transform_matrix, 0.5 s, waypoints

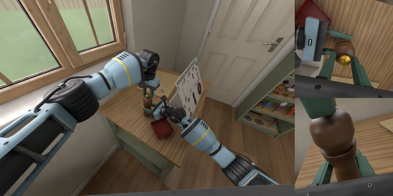R 606 -20 80, 59 74 -33, 78 -62 0, 46. L 602 -25 186, 0 1 -100, 58 81 1, 34. Base. Camera 182 -4 566, 72 -3 -69, -4 -100 0
right matrix: 0.207 0.781 0.589 0.606 0.258 -0.625 0.737 -0.020 0.944 -0.001 -0.331 0.080; gripper: 0.046
left matrix: -0.815 0.580 -0.001 0.602 0.580 0.815 0.010 -0.025 0.007 0.008 -1.000 0.186; gripper: 0.034
base: 0.000 0.000 0.000

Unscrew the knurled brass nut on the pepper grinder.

right matrix: 0.213 0.781 0.587 0.606 0.258 -0.624 0.737 -0.020 0.942 -0.006 -0.335 0.080; gripper: 0.036
left matrix: -0.834 0.552 -0.001 0.602 0.551 0.834 0.011 -0.026 0.007 0.008 -1.000 0.186; gripper: 0.000
